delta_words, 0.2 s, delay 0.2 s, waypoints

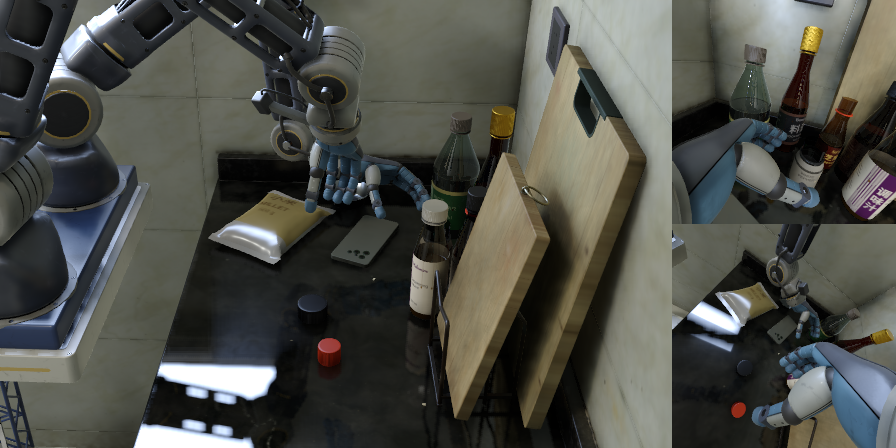R -14 571 967, -21 95 -23, 37 29 88, 62, tips 12 2 104, 18 77 106, 3 77 105, -10 77 102. L 116 704 1169, 43 49 -76, -87 0 -49, 72, tips 13 3 105, 18 -81 105, 3 -81 105, -10 -82 102. Camera 807, 0 54 84, 100 -1 0

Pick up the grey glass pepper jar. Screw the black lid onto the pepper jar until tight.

R down 50 away 20 tipaway 8 ccw 15 tipright 2t500500500i500500500m500500500r500501500 L right 18 down 40 tipnear 1 ccw 1 close 1t500499500i500500500m500500500r500500500
